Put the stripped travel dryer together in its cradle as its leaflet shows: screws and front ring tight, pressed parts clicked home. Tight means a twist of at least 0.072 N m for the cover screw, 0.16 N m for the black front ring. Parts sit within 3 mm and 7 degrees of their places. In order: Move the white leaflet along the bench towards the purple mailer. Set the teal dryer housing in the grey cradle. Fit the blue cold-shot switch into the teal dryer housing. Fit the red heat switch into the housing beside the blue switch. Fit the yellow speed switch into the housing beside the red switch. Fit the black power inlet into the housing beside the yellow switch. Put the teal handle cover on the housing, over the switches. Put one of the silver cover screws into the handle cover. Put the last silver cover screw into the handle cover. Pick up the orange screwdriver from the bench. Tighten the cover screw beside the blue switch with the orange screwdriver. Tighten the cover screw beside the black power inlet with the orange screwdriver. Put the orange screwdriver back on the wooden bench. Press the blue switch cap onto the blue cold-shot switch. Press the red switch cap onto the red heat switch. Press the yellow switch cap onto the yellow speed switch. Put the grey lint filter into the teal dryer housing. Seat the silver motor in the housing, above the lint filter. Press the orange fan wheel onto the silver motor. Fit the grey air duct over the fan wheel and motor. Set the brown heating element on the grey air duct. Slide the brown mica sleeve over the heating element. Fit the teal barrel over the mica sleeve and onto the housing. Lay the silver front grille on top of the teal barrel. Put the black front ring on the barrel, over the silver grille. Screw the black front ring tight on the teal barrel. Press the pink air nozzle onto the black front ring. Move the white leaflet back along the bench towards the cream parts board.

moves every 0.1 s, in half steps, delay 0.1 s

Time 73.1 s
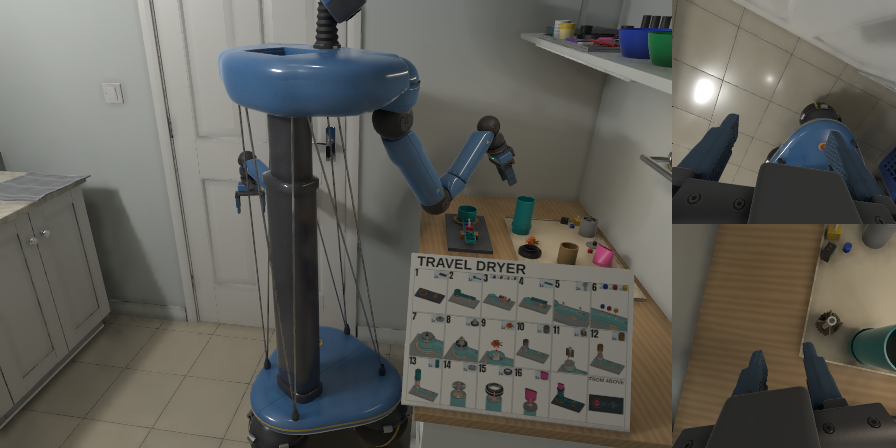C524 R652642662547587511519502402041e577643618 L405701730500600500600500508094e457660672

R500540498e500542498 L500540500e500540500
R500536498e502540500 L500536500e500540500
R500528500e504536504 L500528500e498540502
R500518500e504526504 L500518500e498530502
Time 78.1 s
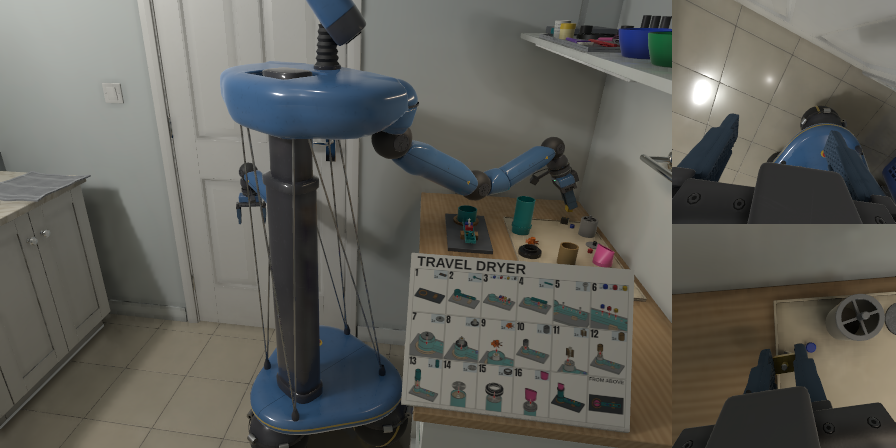C524 R698655646545590499497500400024e603632616 L404711730500600500600500508094e456671672

R378478532498484502500
R372496534498482502500
R374516534500482502500
R388532530500486502500
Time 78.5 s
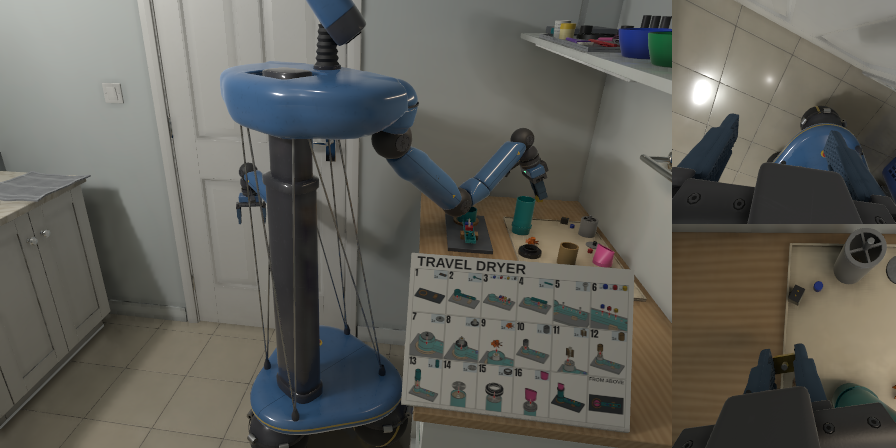C524 R672651653544590504509500400024e588647617 L404711730500600500600500508094e456671672

R408542524500490502500
R434542518500494502500
R456534512500496500500
R476520508
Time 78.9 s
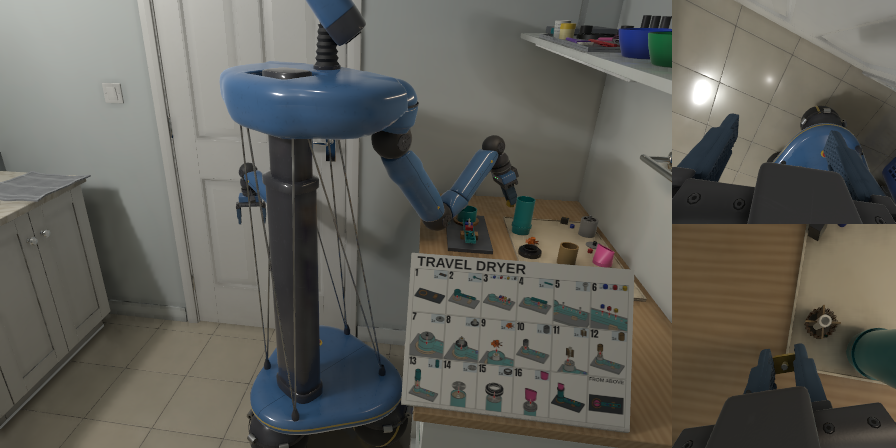C524 R653659657543590507516500401024e576656615 L404711730500600500600500508094e456671672

R490508504
R498500500500500502500
hold
hold
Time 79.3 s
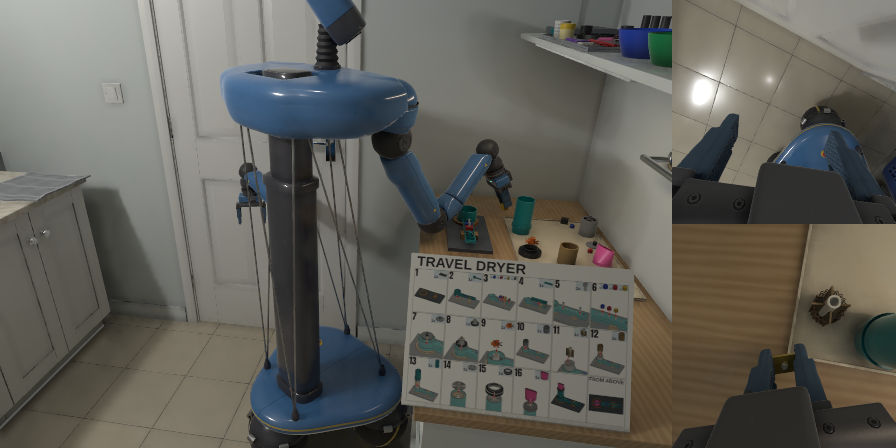C524 R651661658543590508517500401024e575656615 L404711730500600500600500508094e456671672

R500498500 L500498500
R500492500e500492500 L500492500e500492500
R500482500e500482500 L500482500e500482500
R500474500e500474500 L500474500e500474500
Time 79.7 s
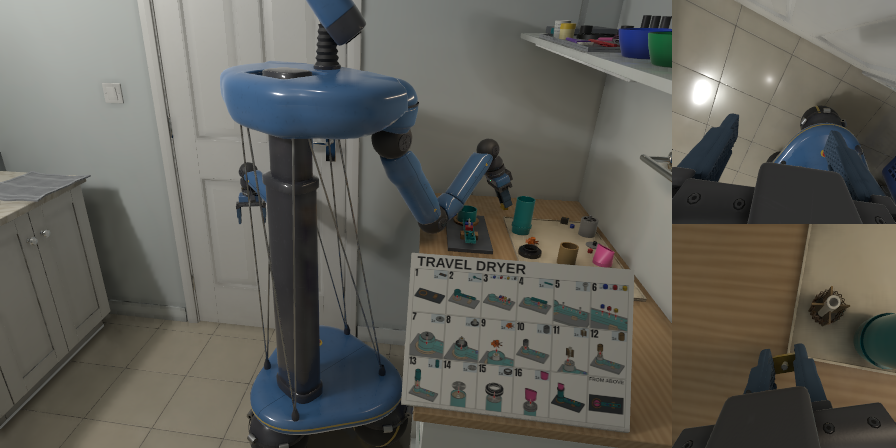C524 R651660658543590508517500401024e575654615 L405710730500600500600500508094e456669672

R500468500e498468500 L500468498e500468500
R500460500e500462500 L500460500e500462500
R500454500e502458502 L500454500e500460500
R500448500e504456504 L500448500e498460502
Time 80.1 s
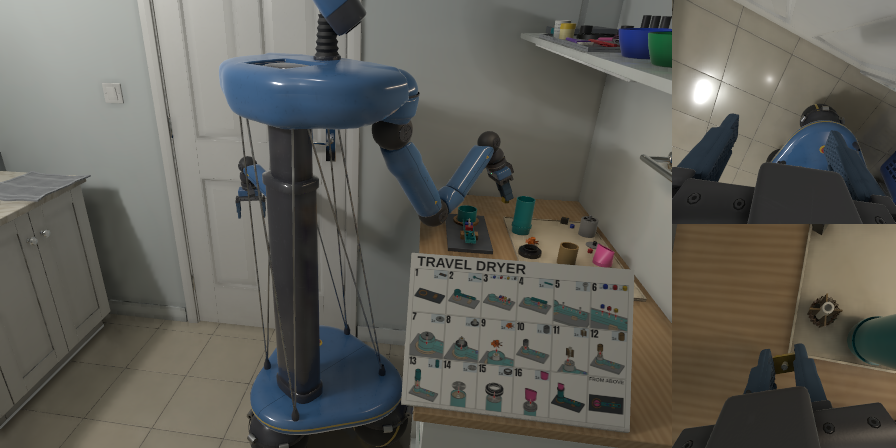C524 R651652658543590508517500401024e575646616 L405702730500600500600500508094e456661672

R500454500e502458502 L500454500e498460502
R500462500e498462500 L500462500e500460500
R500462498e498462498 L500462500e500460500
R500460498e500460500 L500460498e500460500
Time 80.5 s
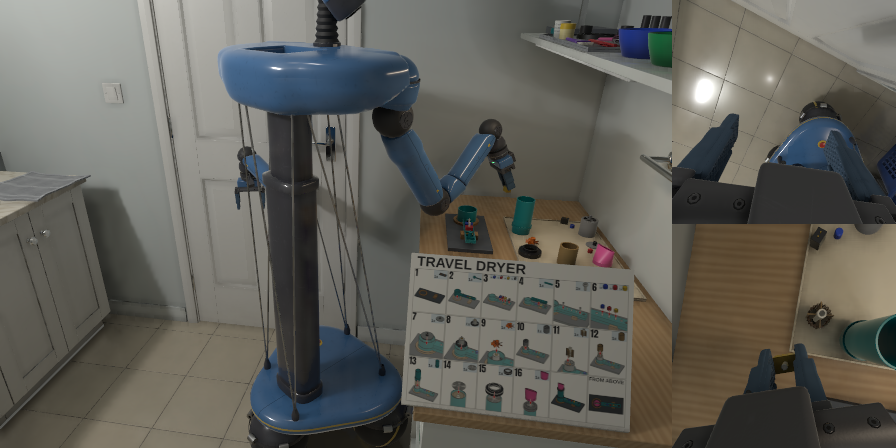C524 R651642658543590508517500401024e576637616 L405692730500600500600500508094e456652672

R500458500e500460500 L500460498e500460500
R500458500e500460502 L500458500e500460500
R500460500e500460500 L500460500e500460500
R500462500e498462500 L500462500e500460500
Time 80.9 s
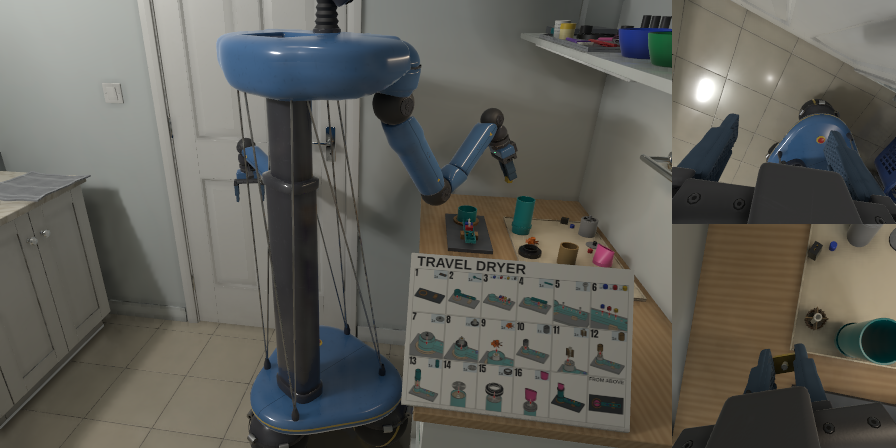C524 R651632658543590508517500401024e576628616 L405683730500600500600500508094e456643672

R498460500e498460500 L500460500e500460500
R498460500e498460500 L500460500e500460500
R500460500e498460500 L498462500e500460500
R500458500e500460500 L500460500e500460500
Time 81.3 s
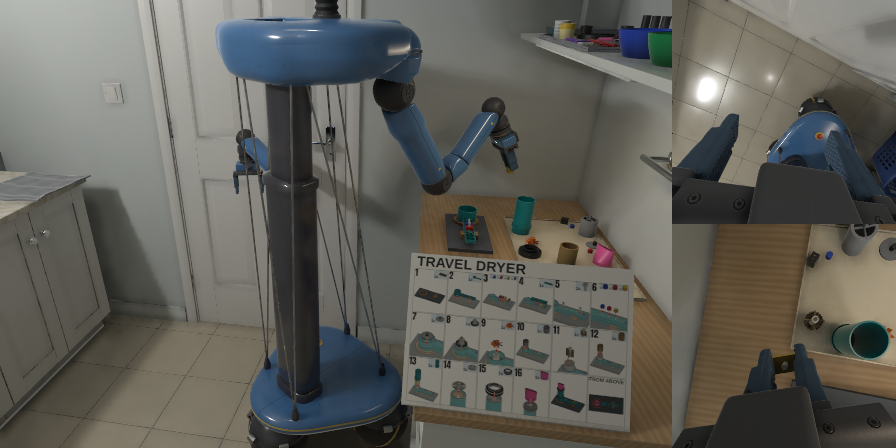C524 R651625658543590508517500401024e576621616 L405675730500600500600500508094e456636672

R500460500e500460500 L500458500e500460500
R500458500e500460500 L500458500e500460500
R500460498e500460500 L500460500e500460500
R500458498e500460500 L500460500e500460500
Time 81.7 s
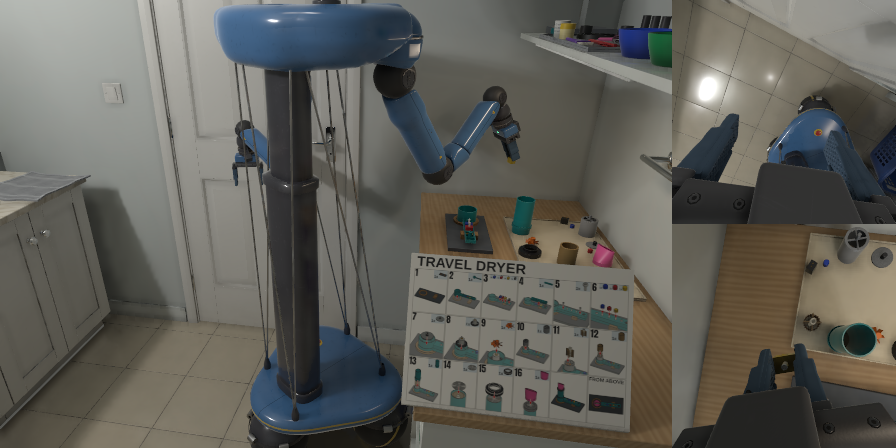C524 R651616658543590508517500401024e576612616 L404666730500600500600500508094e456627672

R500462500e498462500 L500462500e500460500
R500462500e498460500 L500460498e500460500
R500460500e498460500 L500460498e500460500
R500458500e500460500 L500458500e500460500
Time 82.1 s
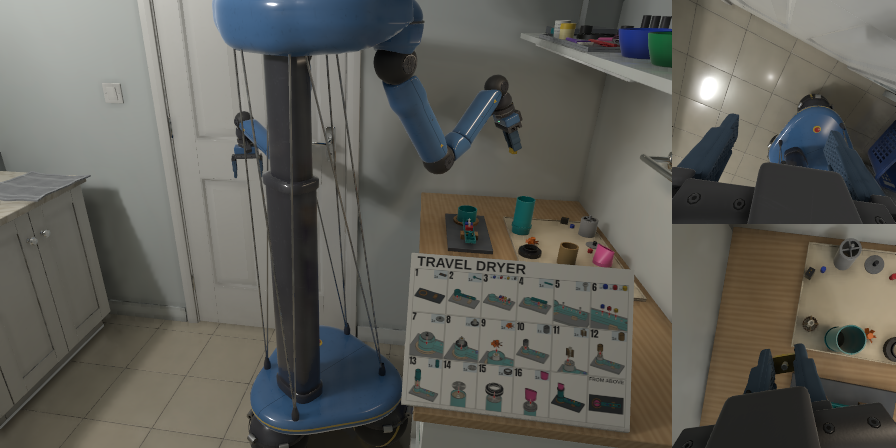C524 R651607658543590508517500401024e576603616 L405657730500600500600500508094e456618672

R500460500e500460500 L500460500e500460500
R500460500e500460500 L500462500e500460500
R500460500e500460500 L500460500e500460500
R500458500e500460500 L500458500e500460500
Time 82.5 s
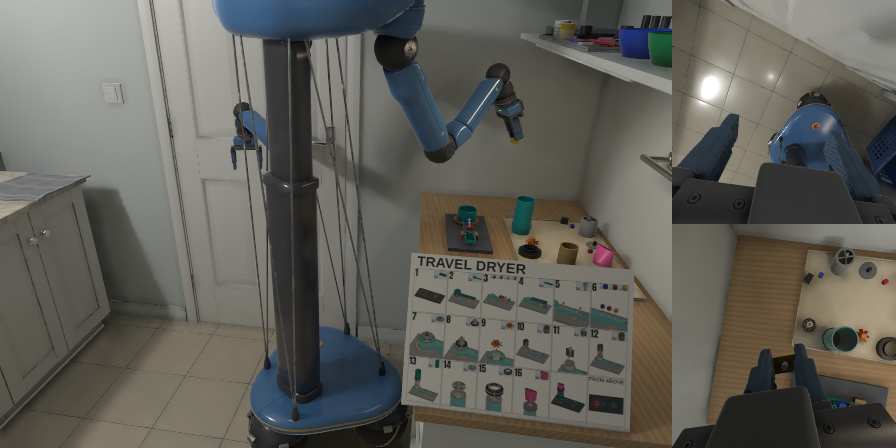C524 R651597658543590508517500401024e576592616 L405647730500600500600500508094e456607672

R500460500e500460500 L498460500e500460500
R500464500e498462498 L500464500e500460500
R500470500e494464496 L500470500e502460498
R500476500e494472496 L500478500e502468498
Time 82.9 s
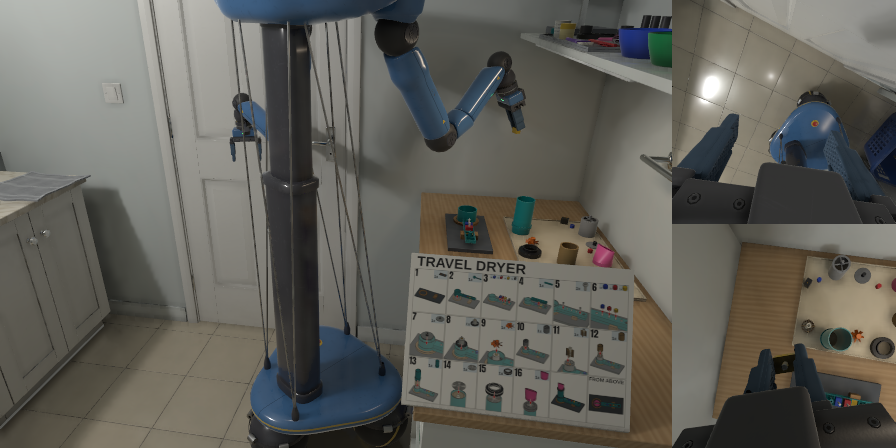C524 R651589658543590508517500401024e575583616 L404639730500600500600500508094e456598672

R500484498e498484498 L500486498e500482498
L500492500
R500498500
hold
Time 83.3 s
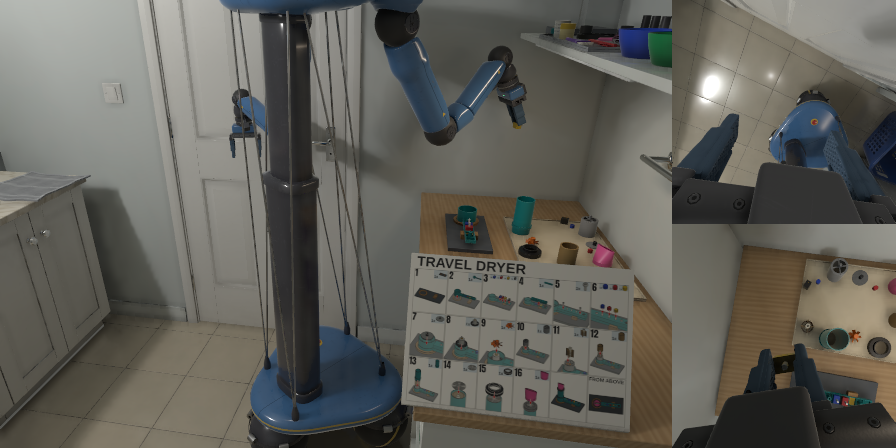C524 R651586658543590508517500401024e575581615 L404636730500600500600500508094e456596672

hold
hold
R488510486500506500500
R476528470500514500500
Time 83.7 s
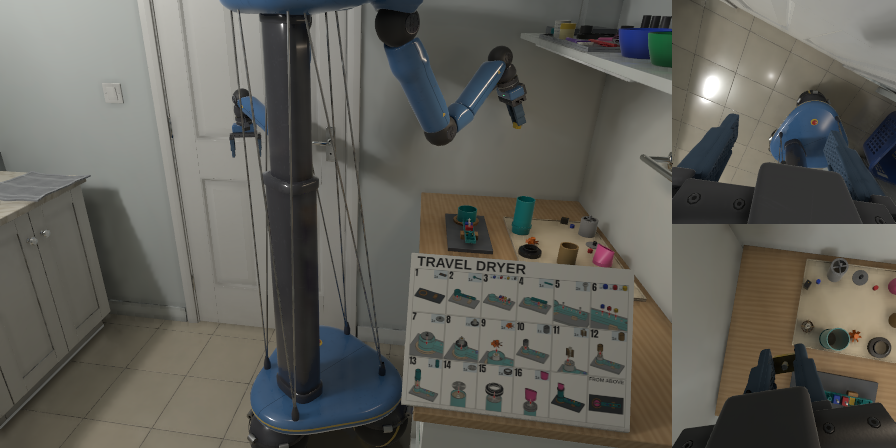C524 R651586658543590508517500401024e575581615 L405636730500600500600500508094e456596672

R462550454500528498500
R452568438500544498500
R444582428500562500500
R440588426500576500500
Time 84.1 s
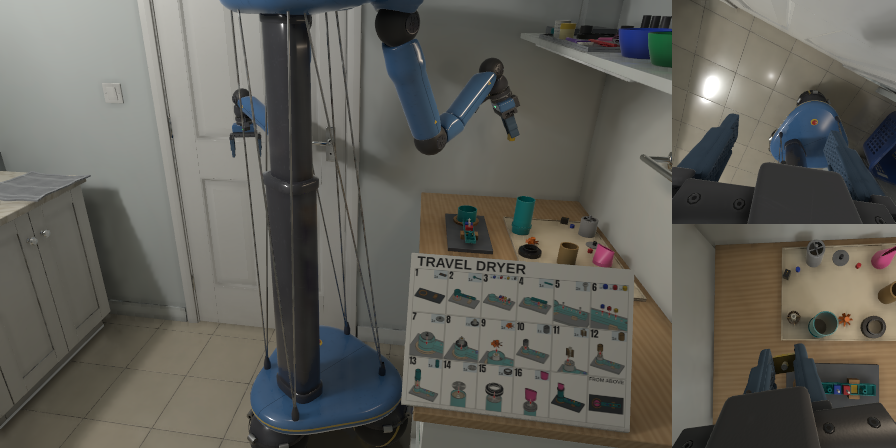C524 R642599646544590496489501401024e561590606 L404636730500600500600500508094e456596672

R440588428502582498500
R442590430502586498500
R442592432502586500500
R440590436502586500500
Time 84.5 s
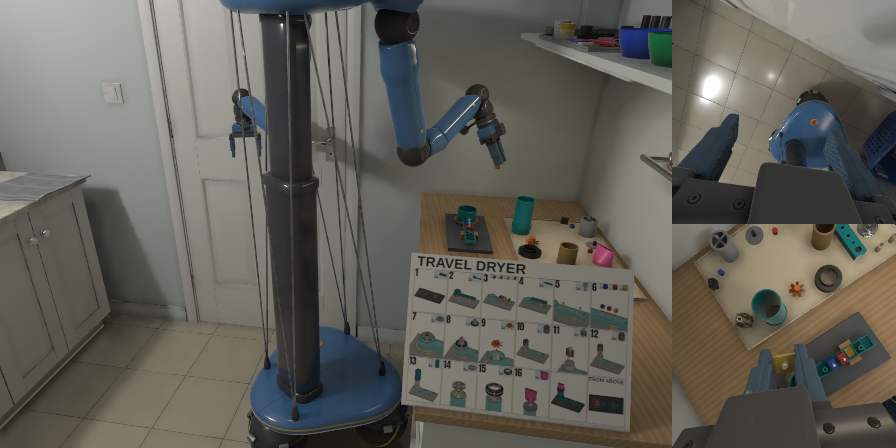C524 R631617632536589474438502421024e552594600 L404636730500600500600500508094e456596672

R436590436502588500500
R434590438502588500500
R432592440500582502500
R436590446500572504500
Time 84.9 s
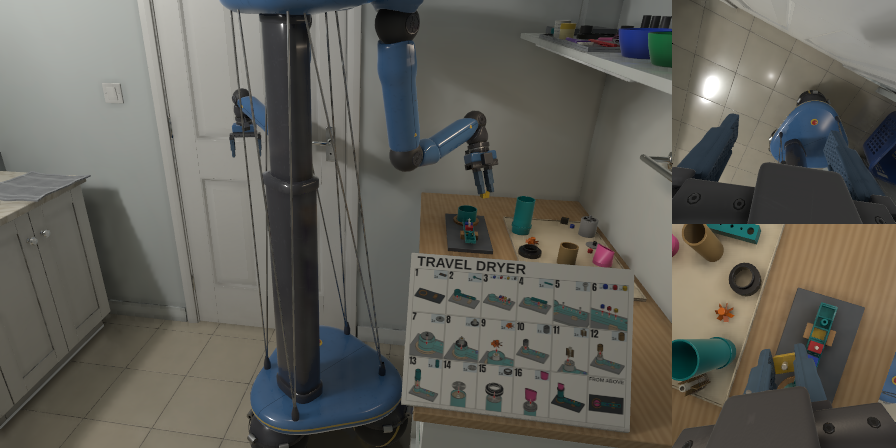C524 R615640616509590457401503484024e545595593 L404636730500600500600500508094e456596672

R454580462500550504500
R474570480500528502500
R488552492500512502500
R498532498 L500500500
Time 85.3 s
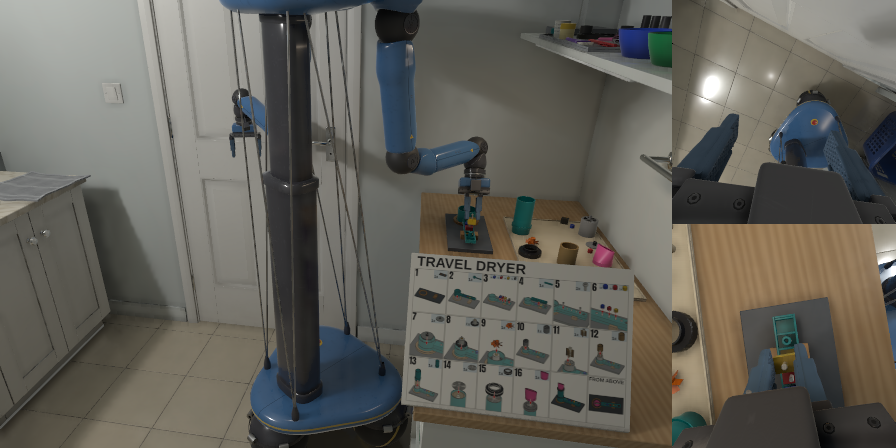C524 R606656609493590456401500516024e544596591 L404636730500600500600500508094e456596672

R500516500
R500504500
hold
hold
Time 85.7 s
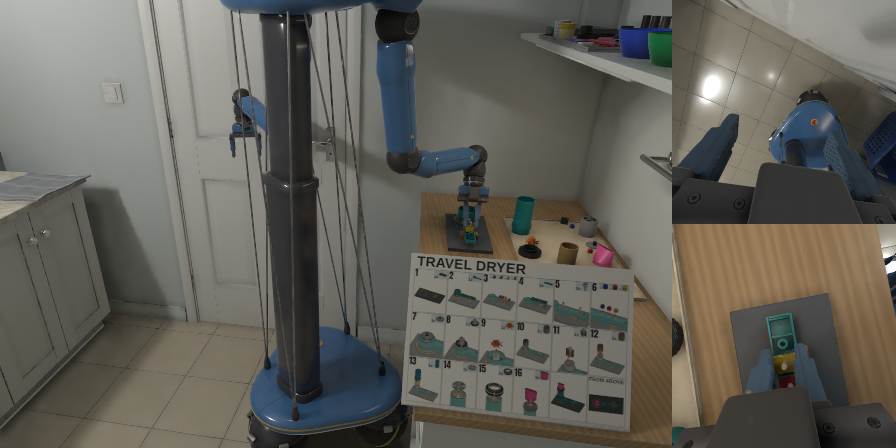C524 R606660609492590456402500518024e544596591 L404636730500600500600500508094e456596672

hold
hold
R502502500516500512500
R502504500528500522500
R502504500520502516500
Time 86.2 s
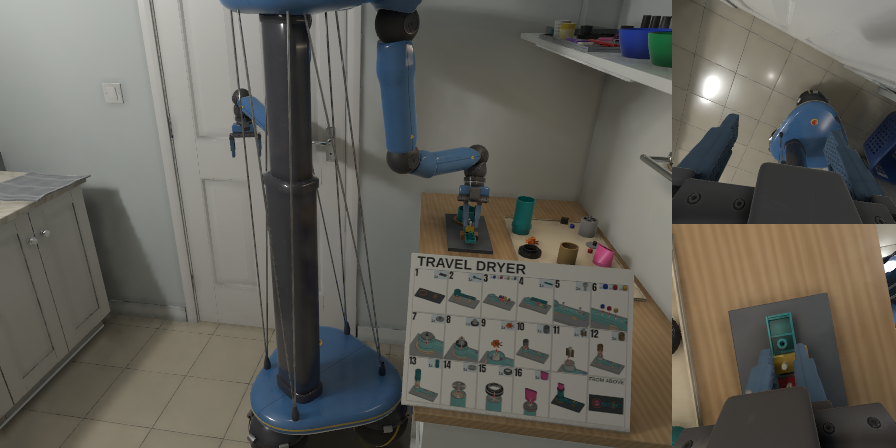C524 R606661609486592464402492517024e546596591 L404636730500600500600500508094e456596672

R500506500508500506500
R502504498
R502502496496500498500
R500504500484500488500
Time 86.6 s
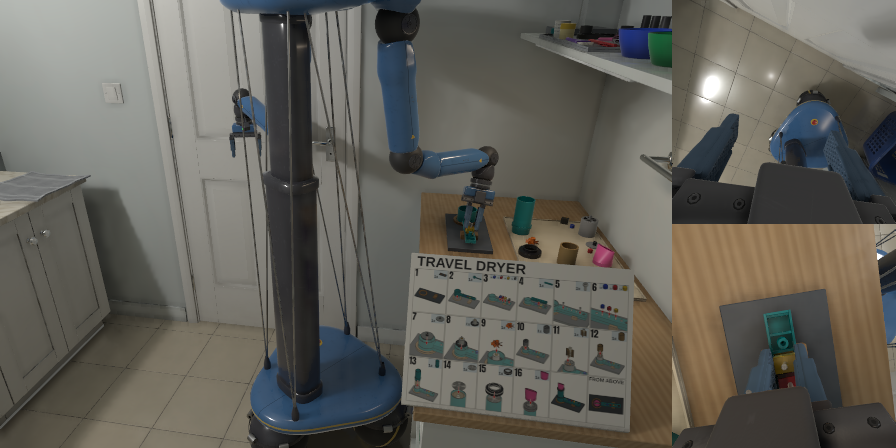C524 R606662609482593470402486517024e546596591 L405636730500600500600500508094e456596672

R498504504474500478500
R498502502482500482500
hold
hold
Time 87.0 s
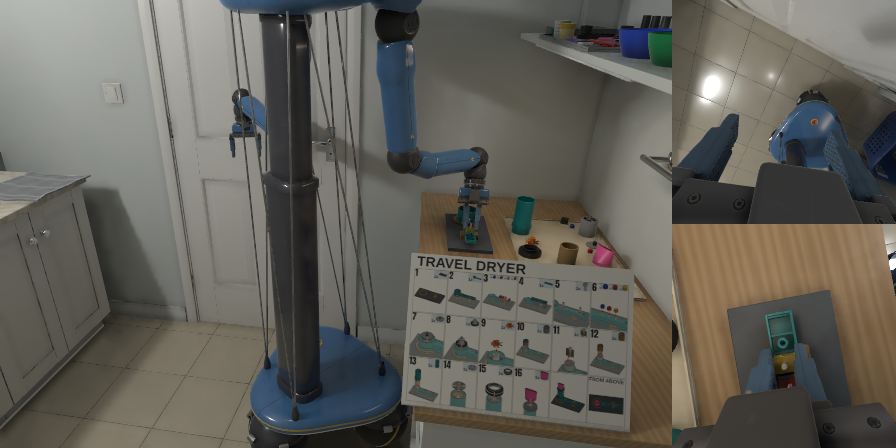C524 R606663609492590457402500518024e544596591 L404636730500600500600500508094e456596672

hold
R498504500498500500500
R498508500498500500510
R500506502500500500508
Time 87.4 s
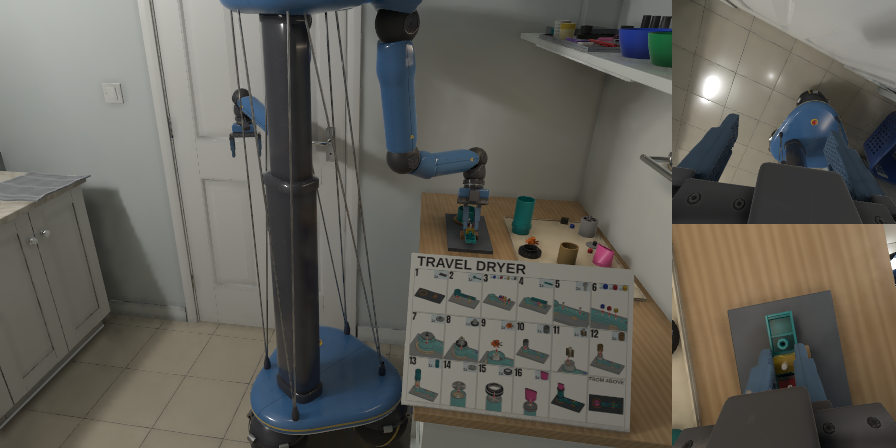C524 R606663609492590457402500518024e545596592 L404636730500600500600500508094e456596672

R500502500
hold
hold
hold
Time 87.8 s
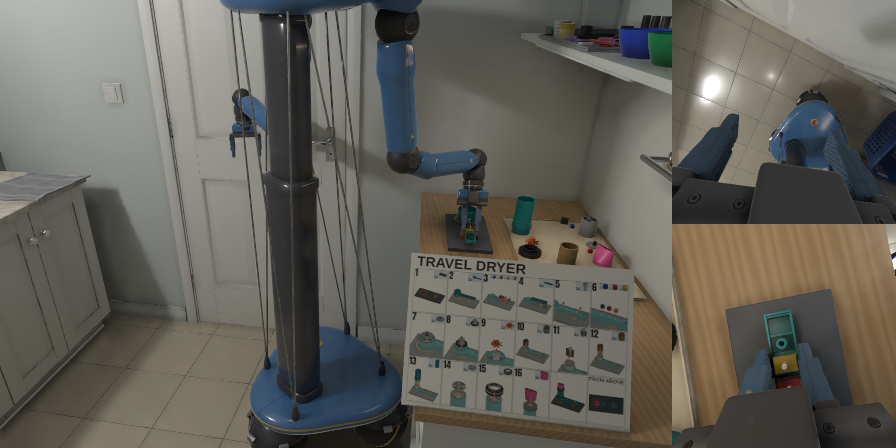C524 R606664609492590457402500518032e545596592 L404636730500600500600500508094e456596672

hold
hold
R500480500
R500456502502500500500
R506430504510502496500
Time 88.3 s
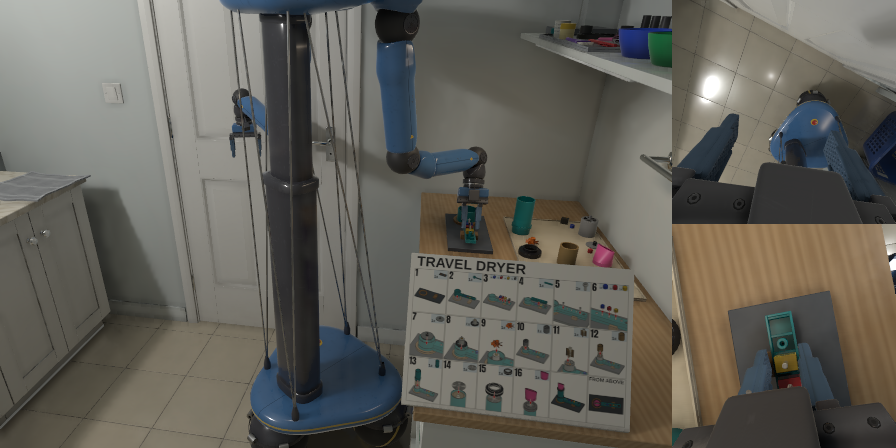C524 R606659609492590457402500518032e544596591 L405636730500600500600500508094e456596672

R514408508520506492509
R522394516536512486500
R530388522552516480500
R536384524560516474500
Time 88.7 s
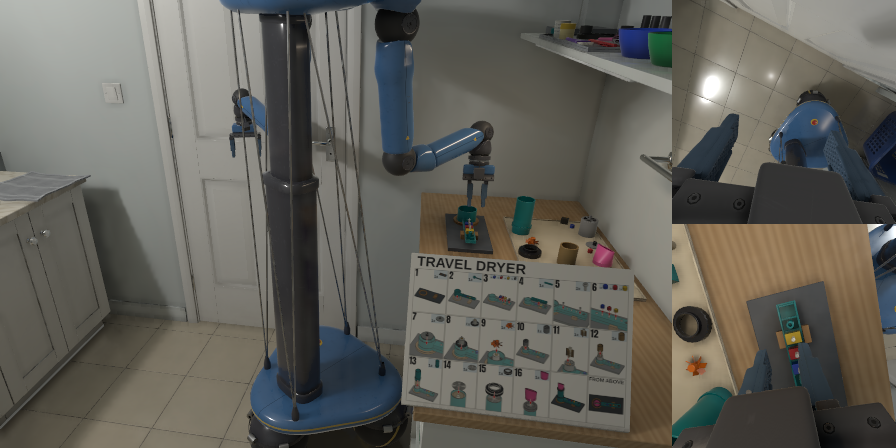C524 R610640612499598478403504525039e541596589 L404636730500600500600500508094e456596672

R536382524560518472500
R538378524558518470500
R538378522554516468500
R536380520548516470500
